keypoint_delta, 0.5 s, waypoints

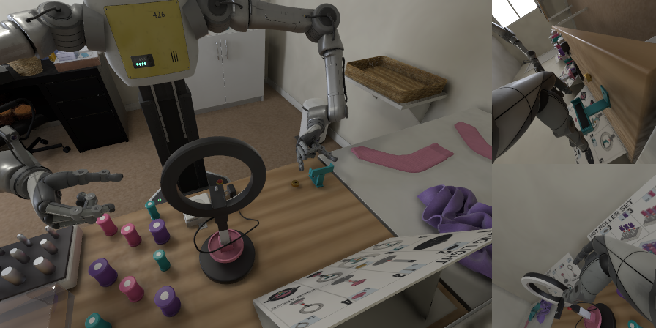R -250 312 288, 97 9 22, 22 0 -98, 40, tips 12 12 134, 16 90 136, 7 47 80, -11 43 71. L 224 550 615, 29 18 -94, 96 0 29, 73, tips 9 10 133, 16 -111 135, 7 -47 81, -11 -43 72. Base. Camera 1405, -2 66 75, 100 3 0

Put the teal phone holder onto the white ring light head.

R500501499500499505502499497t501501500i500500500m500500500r500501500 L506504481495500498504500500t500499501i500500500m500500500r500500501 B500500501
